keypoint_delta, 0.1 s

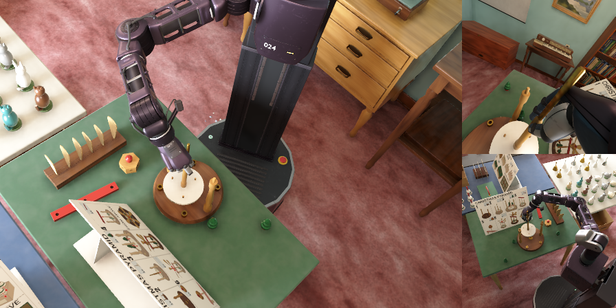R 23 1034 561, 21 96 18, 58 2 -81, 5, tips 12 30 104, 20 45 105, 6 50 105, -8 36 47, -18 35 42. Base. Camera 1284, 12 86 50, 99 -14 0

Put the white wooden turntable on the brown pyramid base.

R515512527500501492498499503t501514495i499494497m499492497r500499501l500500500 B500500500
